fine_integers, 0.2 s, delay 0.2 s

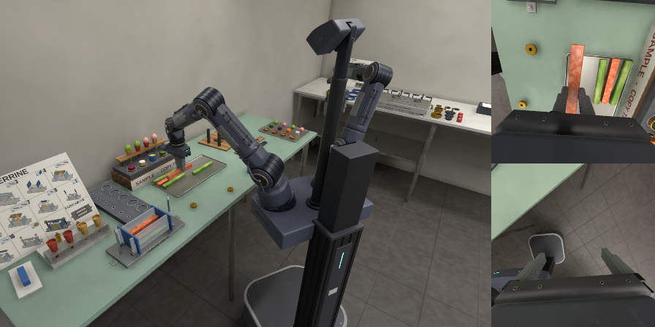R 386 -406 315, 0 0 -100, 0 -100 0, 110. L 442 447 131, -5 -3 -100, 88 47 -5, 20. Base. Camera -797 742 888, 77 -40 -50, -44 -90 3
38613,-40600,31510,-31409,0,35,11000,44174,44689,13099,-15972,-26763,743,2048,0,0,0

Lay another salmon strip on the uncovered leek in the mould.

38615,-40595,31516,-31413,0,23,11000,36422,50507,15200,-15889,-26628,1079,0,-1,-1,-1
